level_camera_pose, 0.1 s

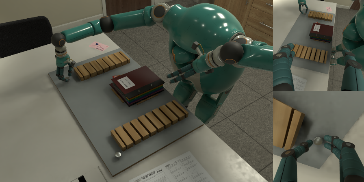R -399 902 1123, 0 100 -1, -46 -1 -89, 30, tips 0 -24 145, 12 23 147, -12 23 147. L 186 619 805, -49 70 52, 73 1 68, 126, tips 0 75 145, 12 -74 147, -12 -74 147. Base. Camera 947, 0 67 74, 100 0 0
R400726531500600499454499411030t500500500i500500500m500500500 L547655451451570552573501568126t500500500i500500500m500500500 B500500500

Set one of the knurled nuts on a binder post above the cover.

R400728531500600500454499411022t500504500i500495500m500495500 L546655451
